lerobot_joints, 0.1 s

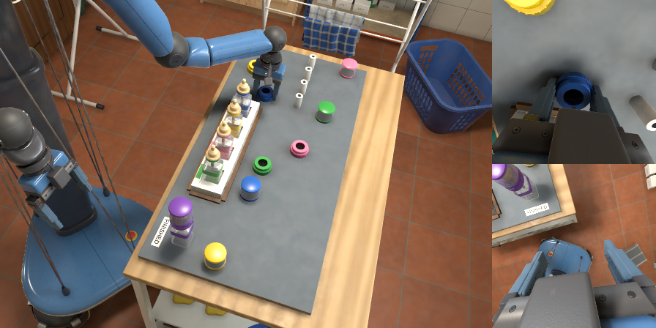R joints -29 -5 138 0 -114 0, 375 -54 1081, 28 16 -95, 48 -88 0, 94. L joints 76 19 70 0 -90 50, 197 673 872, -1 0 -100, 81 58 -1, 55. Torso joints 802. Base. Camera 985 -129 1950, -44 42 -80, 62 79 7
{"right_j1.pos": -28.6, "right_j2.pos": -4.7, "right_j3.pos": 138.0, "right_j4.pos": 0.1, "right_j5.pos": -114.4, "right_j6.pos": 0.1, "right_grip.pos": 100, "left_j1.pos": 75.6, "left_j2.pos": 19.5, "left_j3.pos": 69.7, "left_j4.pos": -0.2, "left_j5.pos": -89.5, "left_j6.pos": 50.0, "left_grip.pos": 59, "t1.pos": 802.1, "forward.pos": 0.0, "left.pos": 0.0, "turn_left.pos": 0.0}

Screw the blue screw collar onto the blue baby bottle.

{"right_j1.pos": -28.6, "right_j2.pos": -4.7, "right_j3.pos": 138.1, "right_j4.pos": 0.1, "right_j5.pos": -114.4, "right_j6.pos": 0.1, "right_grip.pos": 100, "left_j1.pos": 75.7, "left_j2.pos": 19.2, "left_j3.pos": 73.2, "left_j4.pos": 0.0, "left_j5.pos": -92.6, "left_j6.pos": 49.9, "left_grip.pos": 46, "t1.pos": 802.1, "forward.pos": -0.1, "left.pos": 0.1, "turn_left.pos": 0.0}
